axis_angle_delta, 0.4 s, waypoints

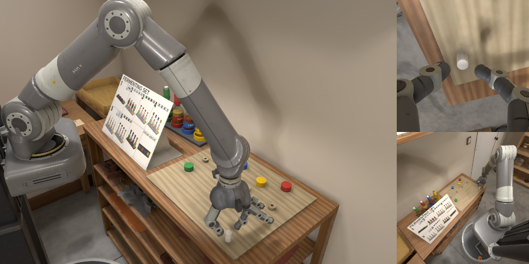R 515 -322 69, 4 0 -100, 99 -9 5, 34, tips 0 -30 176, 30 124 157, 0 27 178, -30 122 160. Base. Camera 140 -897 796, 37 78 -50, 91 -42 1

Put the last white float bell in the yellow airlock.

position: 0.0 0.0 -1.7; rotation: -0.36 -0.93 -0.06 0.2; gripper: 1.3; thumb: 0.0 1.2 -0.4; index: 0.0 -0.3 0.3; middle: 0.0 -1.6 -0.5; ring: 0.0 0.1 -0.1
base: 0.0 0.0 0.0
